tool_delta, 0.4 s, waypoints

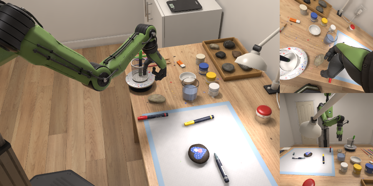R 9 823 1063, -41 91 -1, 91 41 -6, 42, tips 15 18 124, 24 76 125, 6 76 125, -10 40 66. Camera 980, -3 66 75, 100 5 0

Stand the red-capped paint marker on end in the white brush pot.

R461514528516505568499t500500500r500500499
